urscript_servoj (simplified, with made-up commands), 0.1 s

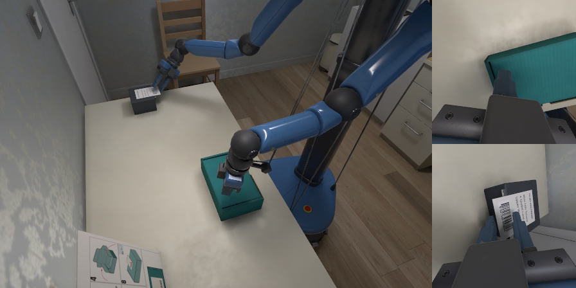R joints 57 23 63 43 -64 -145, 512 -623 90, 73 1 -68, 67 -25 70, 30. L joints -14 39 54 5 -85 -33, 668 48 129, 12 -12 -99, -73 -69 0, 0. Torso joints 759. Base. Camera 989 362 825, -45 -51 -73, -76 65 1
right: servoj([0.9899, 0.4013, 1.0967, 0.7544, -1.1138, -2.5263])
right: rq_move(174)
left: servoj([-0.2432, 0.6875, 0.9450, 0.0931, -1.4868, -0.5713])
left: rq_move(255)
set_torso([0.759])
set_base([0.000, 0.000, 0.0000])

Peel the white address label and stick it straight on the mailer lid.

right: servoj([0.9750, 0.4210, 1.0532, 0.7570, -1.0834, -2.5312])
left: servoj([-0.2432, 0.6860, 0.9480, 0.0930, -1.4882, -0.5711])
